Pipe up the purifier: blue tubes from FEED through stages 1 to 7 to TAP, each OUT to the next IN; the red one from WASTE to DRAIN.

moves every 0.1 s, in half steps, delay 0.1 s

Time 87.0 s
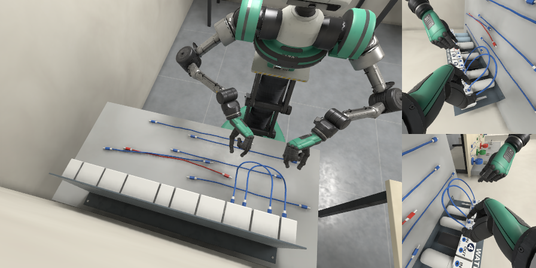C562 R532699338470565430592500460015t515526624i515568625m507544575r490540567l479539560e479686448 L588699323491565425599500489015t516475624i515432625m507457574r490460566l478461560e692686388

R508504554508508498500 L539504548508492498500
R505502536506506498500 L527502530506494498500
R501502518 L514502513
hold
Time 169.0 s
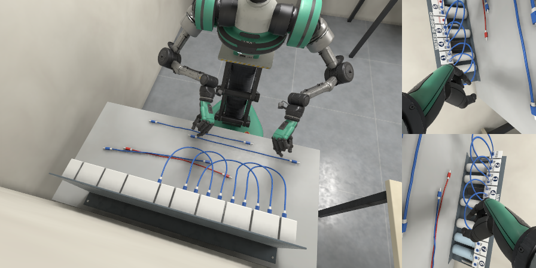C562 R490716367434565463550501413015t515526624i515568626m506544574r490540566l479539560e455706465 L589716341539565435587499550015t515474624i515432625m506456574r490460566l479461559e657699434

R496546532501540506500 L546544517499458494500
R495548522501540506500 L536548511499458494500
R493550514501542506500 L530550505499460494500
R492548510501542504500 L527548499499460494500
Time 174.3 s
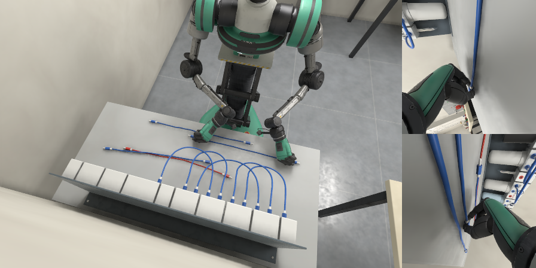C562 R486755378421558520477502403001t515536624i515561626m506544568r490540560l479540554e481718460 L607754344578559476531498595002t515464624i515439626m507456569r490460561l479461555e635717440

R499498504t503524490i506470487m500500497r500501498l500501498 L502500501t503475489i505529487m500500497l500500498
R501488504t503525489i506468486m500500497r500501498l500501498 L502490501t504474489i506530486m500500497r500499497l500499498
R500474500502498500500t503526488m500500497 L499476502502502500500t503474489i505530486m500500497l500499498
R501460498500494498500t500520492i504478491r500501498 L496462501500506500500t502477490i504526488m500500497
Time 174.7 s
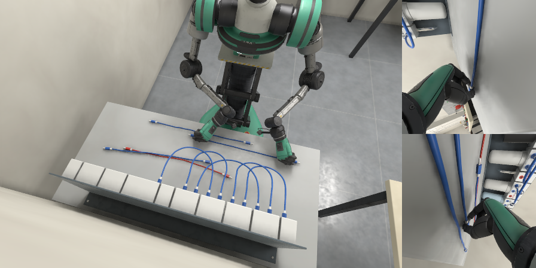C562 R486753378421558520478503403001t517536624i516559626m507544565r490541557l478541552e480718461 L608752344577559477531497595001t517464624i516441626m507456565r490459558l479460552e636717440

R501450498500488498500t499513496i502486495m500501498l500501499 L492452502500510502500t500484494i503517494m500499498r500499499l500499498
R503444497500484498500r499501499 L490446502502516501500t500487496i502513496
R503440495500478498500r499502499 L486440502502522501500r499499499l500499499e533480493
R505440495500474498500t499514495 L482440503500526502500i502514495r499499499
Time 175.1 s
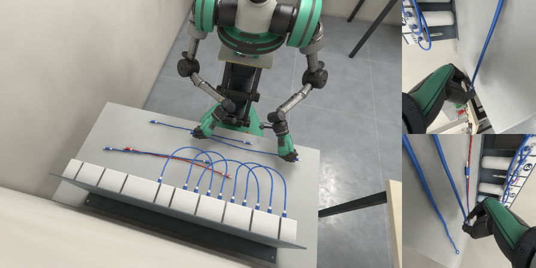C562 R487740377421560509491503400002t517535624i516559626m507545563r490542556l478542551e476717462 L605740344573560467543496590002t516465624i516440626m507455563r490458556l478458551e640714440

R504444493501468498500 L478442504501530504500r499499499
R504448493501464496500e453484510 L476448504503534503500
R504448493499462496500e450480513 L476450502503538503500t500485495i503515495r500499500
R504450493499464496500t500517494i503484494 L476452502501538504500
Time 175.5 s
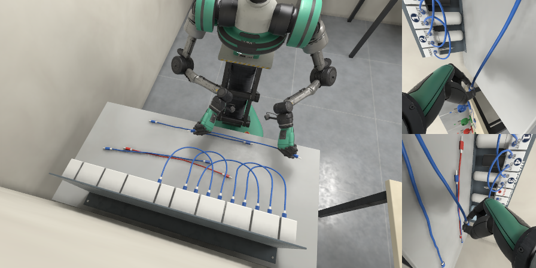C562 R488730374422562489516503401002t516535624i516559626m507545563r490543556l478542551e467714464 L599729344562562451564496577002t516465624i516441626m507455563r490457556l478458551e648709439

R504450493499464496500t499514495i502486495 L476452502501536506500t500482493i503517494
R504450491499462496500t499516495i502485495 L474452503501536506500t501479492i503520492
R505452488501462496500t499518493i503482493 L467452500501536504500t500482493i502518493
R504454483501462496500t500521492i504480492 L460454498503538503500t500480492i502521492
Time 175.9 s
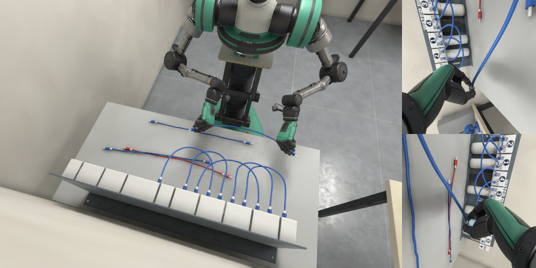C562 R490720371430564470542503409002t516535624i516559626m507545563r490543556l478542551e458709466 L593720344546564438582498558002t516465624i516441626m507455563r490457556l478458551e656701437

R505456478501462496500t501524490i505477490 L454456491503538503500t501477490i503523490
R505458472501464496500t501526489i504474489 L448456489503538503500t502474489i505526489
R506458467501464496500t502528487i506472487 L438458485503536503500t502472488i506528487
R505460464501462498500 L433460482503536503500
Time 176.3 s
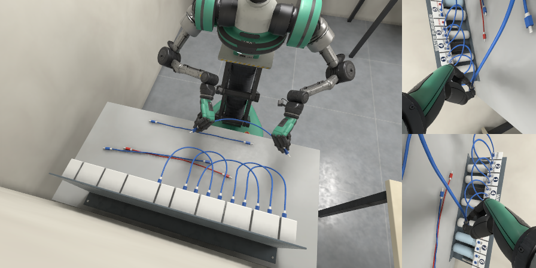C562 R491712366440566455561502421001t516536624i516559626m507545563r490543556l478542551e452703465 L582712342530566431593498538001t516464624i516441626m507455563r490457556l478458551e657696430

R506460461501462498500 L429462481505538503500
R506462459501462496500 L427462480505538503500
R506466461503466495500 L431464481503534503500
R503468464501468498500 L438470483503530503500
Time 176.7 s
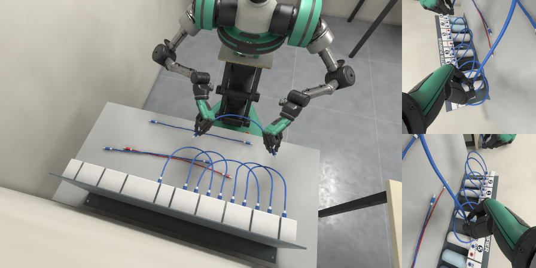C562 R493704356456568441581502441001t516536624i516559626m507545563r490543556l478542551e447697461 L566704337509568427599499511001t516464624i516441626m507455563r490457556l478458551e652694419

R505474472501474498500 L449474486502526501500
R505478478501480498500 L458478490502522501500
R504484484501486498500 L471484493500516502500
R501488489500490498500t500520492i504478491 L480490495500510502500
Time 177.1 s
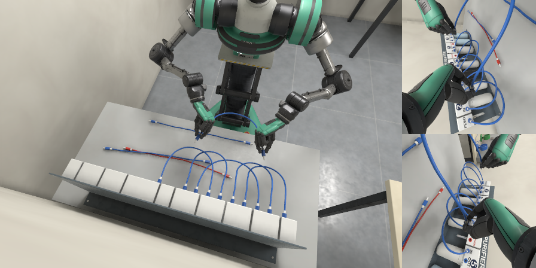C562 R494700352465569437588501452001t516536624i516559626m507545563r490543556l478542551e446693457 L558700335499569428600499498001t516464624i516441626m507455563r490457556l478458551e646693413

R501496496500494498500t499512496i502486495 L491496498t500480492i504521492
Lt499487495i502514495m500500499r500500499
hold
Rt500514495
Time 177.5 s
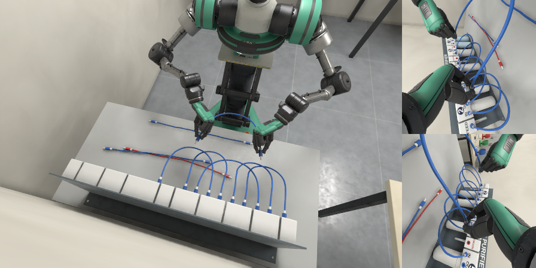C562 R494700351467569436589500454002t515535624i516559626m507545563r490543556l478542551e446692457 L557700335498569428600499496002t516465624i516441626m507455562r490457556l478458551e645693412

L500498500
B500499500
B504493500
B510481500
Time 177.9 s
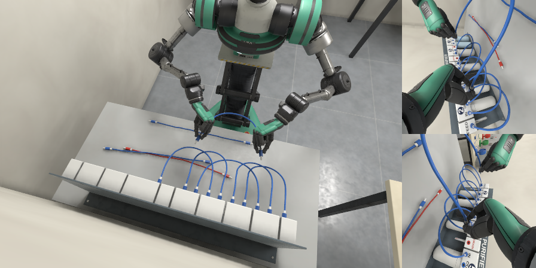C562 R494700351467569436589501454002t515535624i516559626m507545563r490543556l478542551e445692457 L556700335497569428600500496002t516465624i516441626m507455562r490457555l478458551e644693412

B518468500
B524457501
B528449501
B530444501
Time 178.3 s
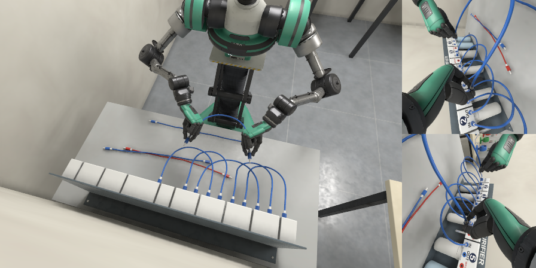C562 R476700346467569436589501454002t515535624i516559626m507545563r490543556l478542551e427692452 L539700330497569428600500496002t516465624i516441626m507455562r490457555l478458551e627693407

B531444500
B530447500
B526452500
B521461501
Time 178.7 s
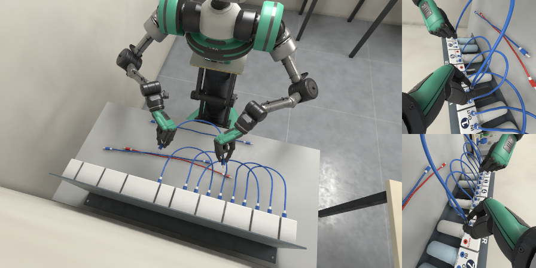C562 R451700340467569436589500455002t515535624i516559626m507545563r490543556l478542551e403692446 L514700324498569428600499496002t516465624i516441626m507455562r490457555l478458551e603693401

B515472501
B509485500
hold
Lt501486496i502513496m500500501
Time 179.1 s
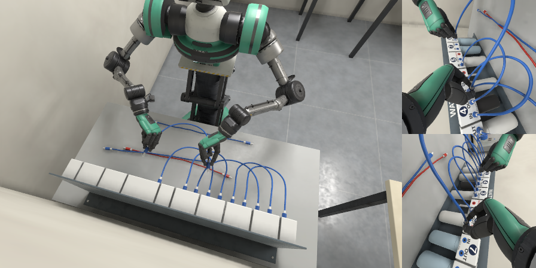C562 R443700338467569436589500455002t515535624i516559626m507545563r490543556l478542551e394692444 L505700321498569428600499496002t516465624i516441626m507455562r490457555l478458551e594693399

hold
R500498500
hold
hold
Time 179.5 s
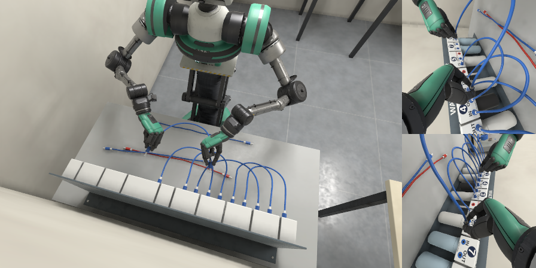C562 R444700338467569436589500455002t515535624i516559626m507545563r490543556l478542551e395692444 L506700322498569428600500496002t516464624i515440626m507455563r490457555l478458551e595693399

Rt501515495i502487496
hold
hold
hold
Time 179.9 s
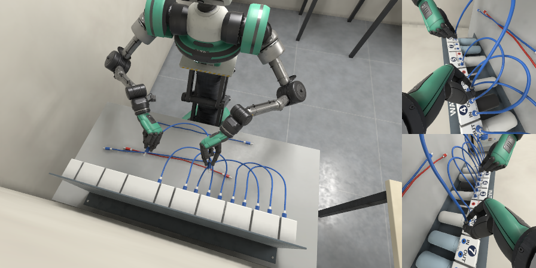C562 R444700338467569436589500455002t516535624i515560626m507545563r490543556l478542551e394692444 L506700322498569428600500496002t516464624i515440626m507455563r490457555l478458551e594693399

hold
R492500500500498500500 L488500501500502500500
R482502501 L474502503
R465504501500496500500 L453502504500506500500
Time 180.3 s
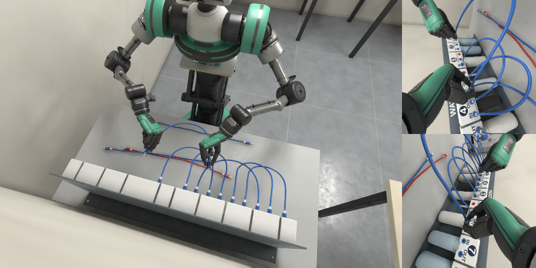C562 R442700338467569435590501455002t516535624i515560626m507545563r490543556l478542551e394692445 L504700322497569428600500495002t516464624i515440626m507455563r490457555l478458551e593694398

R452506500502492500500 L435504504502508500500
R438508499502490500500 L415506507502510500500
R432510499501488498500 L401508509500512500500
R426510500501488498500 L397506508500512500500t501485495i503515495
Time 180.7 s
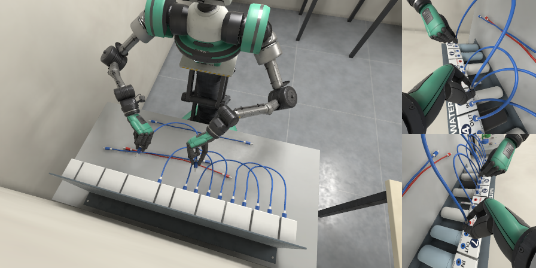C562 R431702338472570434592500461002t516535624i515560626m507545563r490543556l478542551e389688450 L487701323492570429599499489002t516464624i515440626m507455563r490457555l478458551e581696393

R426508500500488500500 L397506508500512500500
R428508502500488500500 L397506510502514501500t501482493i503518493
R430510499502488500500 L399506507500514502500t501479492i503521492
R433512490502490500500 L406506497500512502500t502477490i504523490
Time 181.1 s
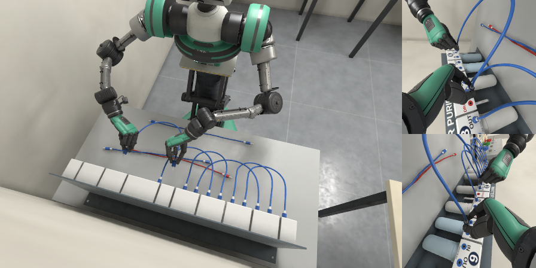C562 R414704338479571432596500471002t516535624i515560626m507545563r490543556l478542551e385685455 L464703324485570431598500479001t516464624i516441626m507455563r490457555l478458551e565696387

R439512478500492500500 L416510484500510500500t502474489i504525489
R452512467500494500500 L435512471t502472487i505528487
R463510460 L454510464500504502500
R478508462500498502500 L474506463
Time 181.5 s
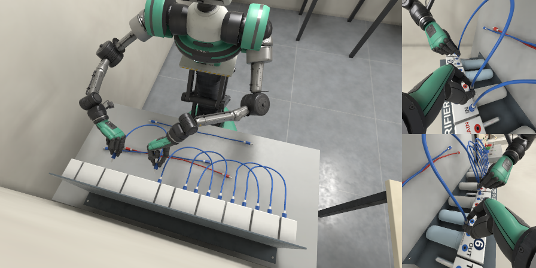C562 R405706331482571432597500474002t516535624i515560626m507545563r490543556l478542551e387685450 L451705318482571432597500475001t516463624i517441626m507455563r490457555l478458551e552692384

R491504471 L488504470i504528487
R498502484t501514495 L498502484t502476489i503525489
R499500496500500500500 Lt501484494i502517494m500500499
L500498500t501487496i502513496
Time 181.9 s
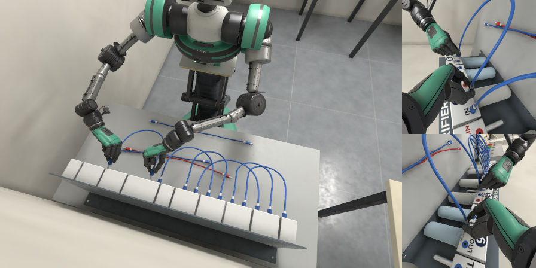C562 R404707328482571431597500475002t516536624i515560626m507545563r490543556l478542551e389685446 L450706315482571432597500475001t516464624i516440626m507455562r490457555l478458551e549691384

hold
hold
Lt501486495
hold
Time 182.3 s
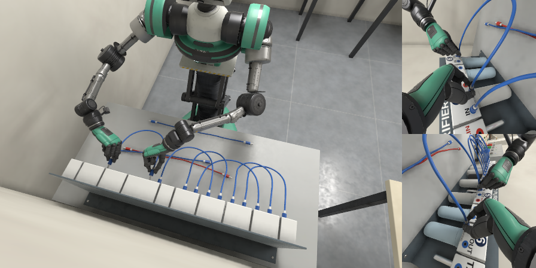C562 R404707328482571431597500475002t516536624i515560626m507545563r490543556l478542551e389685446 L450706315482571432597500475002t516464624i516440626m507455562r490457555l478458551e549691384

hold
R499500496496496501500 L499500496496504501500
R498500492494494501500 L498500490494506501500
R497500488494494501500 L498500486494506501500
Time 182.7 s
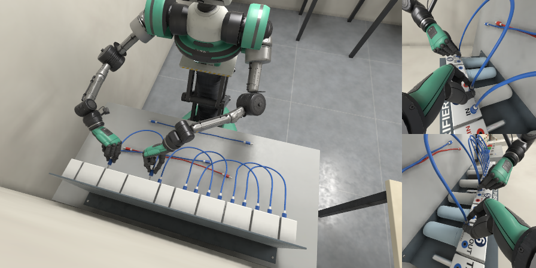C562 R404707327483569430597500477002t516536624i515560626m507545563r490543556l478542551e389686445 L450706314480569431596500473002t516464624i516440626m507455562r490457555l478458551e549691384

R498498486496494501500 L497498486496506501500
R497498486 L497500486
R497498488 L497500488
R498500490 L498498490
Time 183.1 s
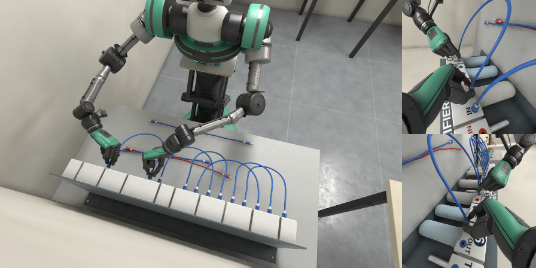C562 R403707324485568428598500479002t516536624i515560626m507545563r490543556l478542551e391686443 L449706311478568430595500470002t516464624i516440626m507455562r490457555l478458551e548690383

R498500490 L498498490
Rt500515495i503484495 Lt500485495i502515495m500500501
Rt500518493i503482493 Lt500483493i503518493
Rt501520492i504479492 Lt500480492i504521492
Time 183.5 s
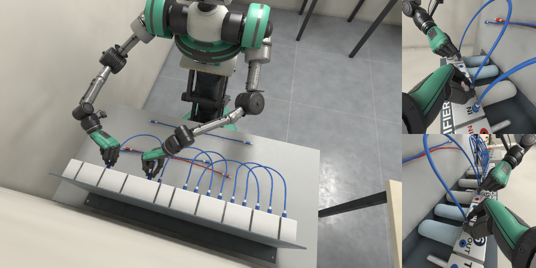C562 R403707324485568428598500480001t517536624i516559626m507545563r490543556l478542551e391686442 L449706311478568430595500470001t517463624i516440626m507455563r490457555l478458551e547689383

Rt501523490i504476490 Lt500478490i504523490
R499500494t501525489i504474489 Lt500475489i504526489
Rt501528488i503471487 Lt500473487i501529486
Rt501527488
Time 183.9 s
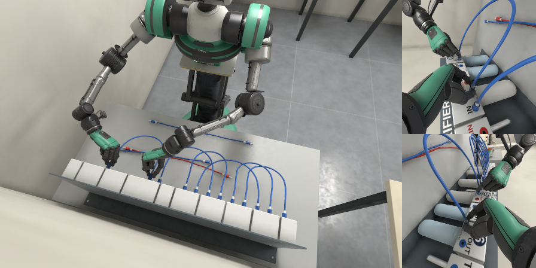C562 R403706324485568428598500480001t517537624i516559626m507545563r490543556l478542551e391686441 L449706311478568430595500470000t517463624i518440626m507455563r490457555l478458551e547689383

Lt502473488
Lt502474488
hold
R497502495498500500500t501529486i505469485 L499502494t502471486i504531485
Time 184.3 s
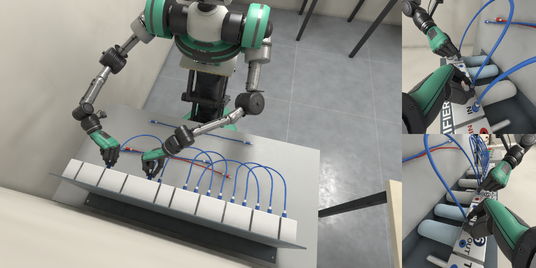C562 R403706324485568428598500480000t517537624i516559626m507545563r490543556l478542551e391686441 L449706311478568430595500470000t517463624i517440626m507455563r490457555l478458551e547689383

R493502489498496500500t501531484i506467483 L499502488500504500500t503469485i505532484
R489502482500492500500 L499502480500508500500t503469484i505533483
R487502474500488500500i506466482 L500504469500514500500t502469484
R484506469500486500500 L501506463500516500500
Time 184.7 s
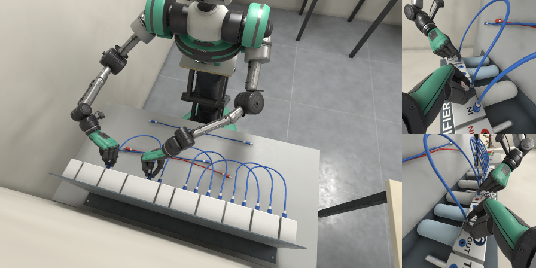C562 R402706322489568427599500485000t517538623i516560626m507545563r490543556l478542551e393685438 L448706310474568431594500465000t520462623i516440626m507455563r490457555l478458551e545687382

R483506467500484500500 L501506456500516500500
R483504465498486500500t502529486i507464481 L501508456498514500500t499471486i507534482
R483506465498488500500 L500510461500512502500
R484508469500492500500 L502510467500510500500t493475488
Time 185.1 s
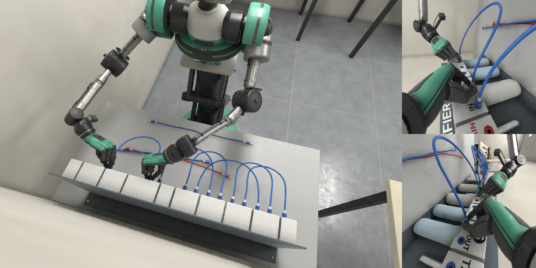C562 R401706319499567426600500498000t523540622i515561626m507545563r490543556l478542551e396682431 L448705306465568435588501453000t527459622i515440626m507455563r490457555l478458551e542684381

R486508477500494500500 L501510471500506500500t493474487
R486508477500496502500 L501510473500504500500
L501510473
hold
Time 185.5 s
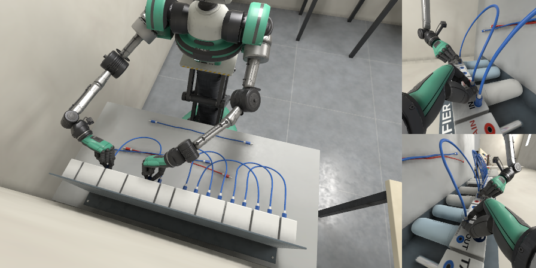C562 R401706319501568427600500502000t524541622i515561626m507545563r490543556l478542551e398681428 L448705305462568437586501450000t527458622i515440626m507455563r490457555l478458551e541682380

R488508476498504500500
hold
hold
R491508482t496518492i505473489 L499510480t496482492i505526489
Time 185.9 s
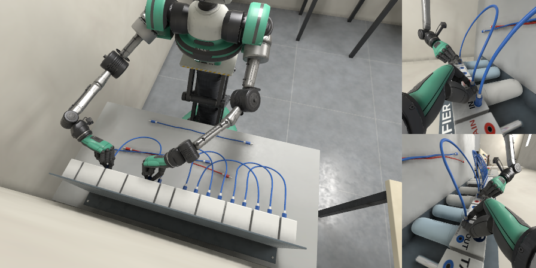C562 R401706319501568426600500502000t524541622i515561627m507545563r490543556l478542551e397681429 L448705305462568437586501450000t527458622i515440626m507455563r490457555l478458551e541682380

R495508487t499505498i501492498 L498508484t498495498i501508498
R498506492t500499500i500501500 L497508488t500501500i500499500
R503506495t500499500i500501500 L497506495t499501500i500499500
R506504499t499498500i500501499 L496506499500498498500t499502500i500499499
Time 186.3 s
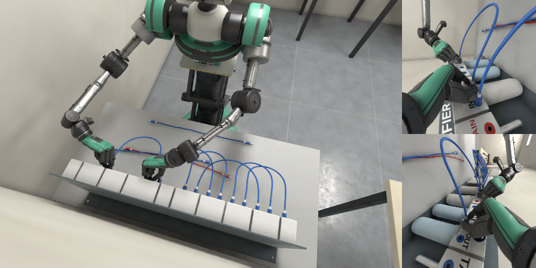C562 R401706319500567426600500500000t525539622i515564627m507545563r490543556l478542551e396682431 L448706305463568437587501450000t528460622i515438626m507455563r490457555l478458551e542683380

R505500505t500498500i500502500 L499502502t499502500i500498500
Rt498494500i500505499m500500502r500499502l500499501 L499500502t496507501i499494500m500500502r500501502l500501501
R503498503t495494501i500502500m500499505r500498504l501498502 L500498502t493508502i500497500m500502503r500502504l500501504
R501490504t493490501i500504499m500499504r500499503l500499502 L501490504t489513502i500496499m500501503r500501503l500501503
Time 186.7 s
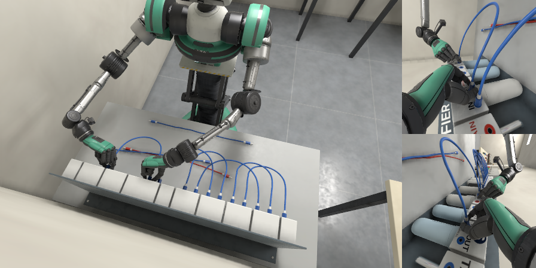C562 R402707320500567426600500500007t522533623i515567626m507545565r490542558l478541552e396683432 L447706305464568436587500451007t524466623i515433626m507455565r490458557l478459552e542683380

R502482508t494493501i500502499m500499506r500499506l501499505 L504482507t489512501m500502505r500501506l501501505
R503470518498502500500t496495501i500501500m500501504 L506472517498498500500t489511501i500499500m500502505r500500504
R505468528496508501500m500501504r500499505 L509466527494492501500t490509501m499500506l500500503
R507472542492516500500i500499500m500500502l500500502 L515472544491486504500t492506500m499500503r500500502l500500502
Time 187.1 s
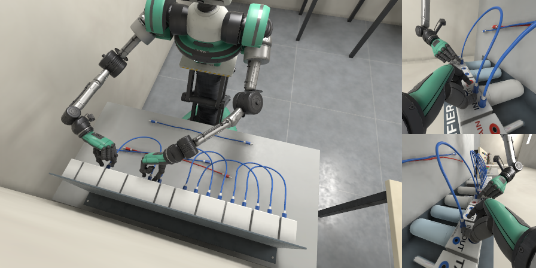C562 R403701324497566425600501496016t516526624i515569626m507545571r490540564l479540557e393683436 L449700309466566433589500454019t512479624i515432626m506457572r490459563l478460557e546685380

R512482555486522502500t499500500m500500502r500500502l500500502e459516591 L519482559487478505500t501498500m500500502r500500502
R512488563484524500500e459510605 L521490567485474506500t504495500m500499502r500500502
R513492561484524500500m499500502r500500501 L519490567483474506500m500499502r500500502l501500501
R510494547486520502500l501500501 L514494554487480505500
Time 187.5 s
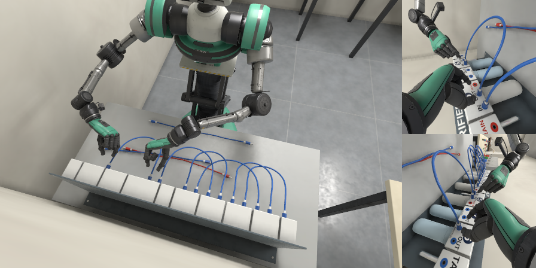C562 R404698334484558420598500481015t515526624i515568625m506544573r490540566l478540559e385685456 L453698321474558423595499468016t514475624i515432626m506457574r490459565l478460558e557694385

R508496533490514501500 L509496537491486504500t501499500r500501501
R504498516m500499501l500499501 L506498515496492501500l500501501
R503500503498502500500
hold
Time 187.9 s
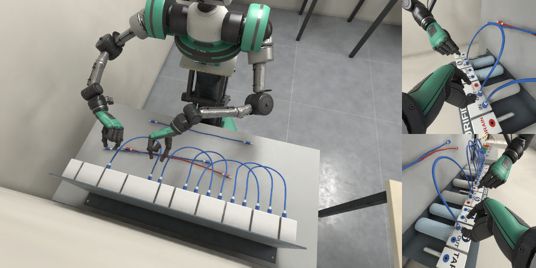C562 R405698338479554419597500475015t515526624i515568625m506543574r490540566l478539560e383684463 L455697325479554419597500475015t515475624i515432626m506457574r490460566l479461560e559697388

R500500500
hold
hold
hold
B499500500
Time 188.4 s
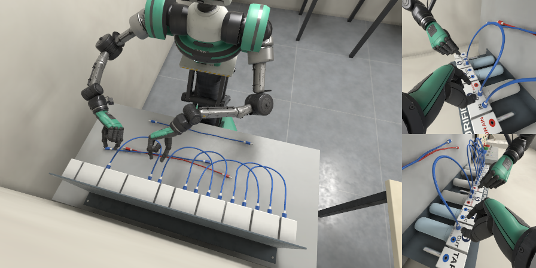C562 R405698338479554419597500475015t515526624i515568625m506543574r490540566l478539560e383684463 L454697325479555419597500475015t515475624i515432626m506457574r490460566l478461560e559697388

B491500500
B476502500
B459503501
B448504501
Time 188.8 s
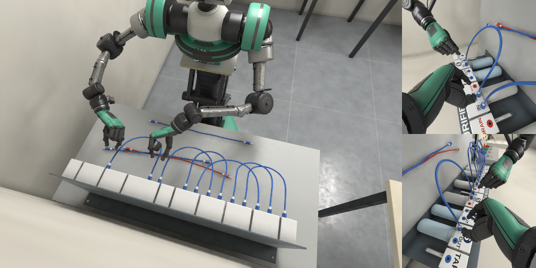C562 R407699344479555419597500475015t515526624i515568625m506543574r490540566l478539560e386684471 L456698331479555419597500475015t515475624i515432626m506457574r490460566l478461560e561697396

B444503501
B449503500
B461503500
B478502500
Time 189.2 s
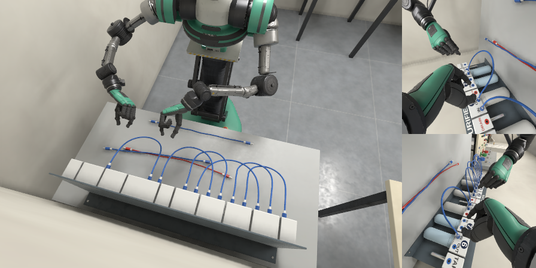C562 R415697368479554418597500475015t515526624i515568625m506543574r490540566l478539560e392684490 L464696354479554418597500475015t515475624i515432626m506457574r490460566l478461560e568697416

hold
hold
hold
hold
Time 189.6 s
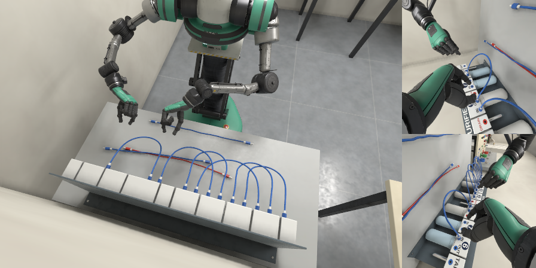C562 R415698366479555419597500475015t515526624i515568625m506543574r490540566l478539560e393684492 L464698353479555419597500475015t515475624i515432626m506457574r490460566l478461560e569697417

hold
hold
hold
L500502498
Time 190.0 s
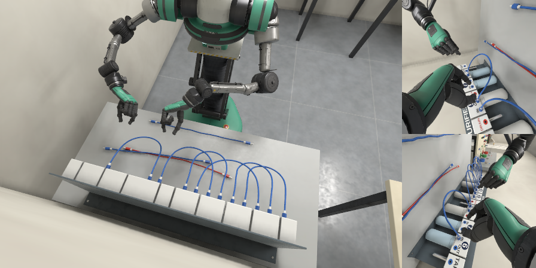C562 R415698368479554419597500475015t515526624i515568625m506543574r490540566l478539560e393684492 L464697355479554419597500475015t515475624i515432626m506457574r490460566l478461560e569697417

hold
hold
R506498499 L508498498
R513498493502502500500 L518500491502498500500
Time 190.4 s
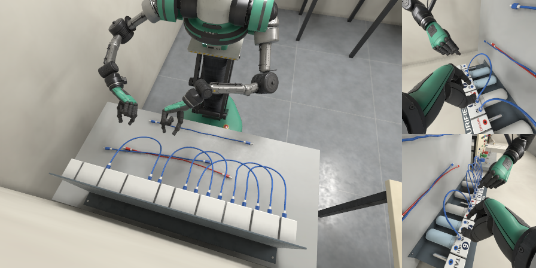C562 R415698367479554419597500475015t515526624i515568625m506543574r490540566l478539560e393684492 L465697354479555419597500475015t515475624i515432626m506457574r490460566l478461560e569697417

R523500484504506499500 L532502481504494499500
R533502477506508499500 L543502473506492499500
R544502470507508496500 L557502465508492500500
R551500464509510496500 L570504458510490499500
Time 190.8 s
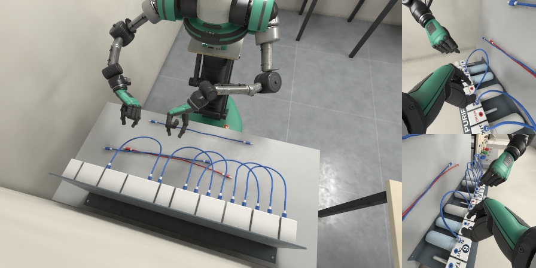C562 R421698363476558422596500470015t515526624i515568625m506543574r490540566l478539560e395686486 L473697349483558420598500479015t515475624i515432626m506457574r490460566l478461560e574696417

R560500458510512498500 L582504450510488498500
R565502455512514497500 L590506448512486497500
R564504459511516495500 L593506450512484499500
R558504469509518496500 L593510458512482499500
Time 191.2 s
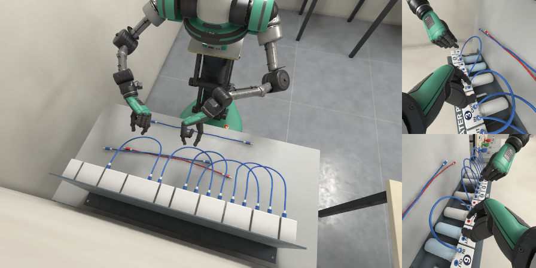C562 R433699354470564430592500461015t515526624i515568625m506543574r490540566l478539560e402688473 L491699339491564424599500489015t515475624i515432626m506457574r490460566l478461560e583694417

R548510488508520498500 L589512476508480498500
R539514507506522499500 L585516495505476497500
R526520530504526499500 L582522514503472497500
R515524550500530500500 L578528530501470498500
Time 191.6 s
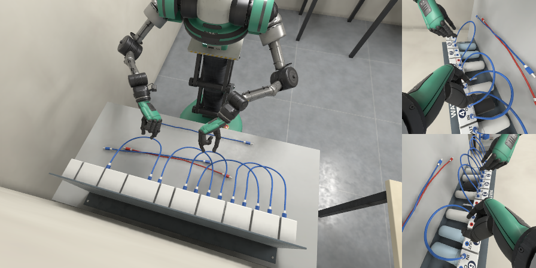C562 R441702355461568438585501447015t515526624i515568625m506543574r490540566l478539560e406692469 L509702337504568426600499505015t515475624i515432626m506457574r490460566l478461560e593694422

R503532569500534502500 L576532549500466498500
R494536582499536502500 L573534562498464499500
R490536589499538502500 L571536569498462499500e546528567
R488538590499538502500 L569538567497460497500
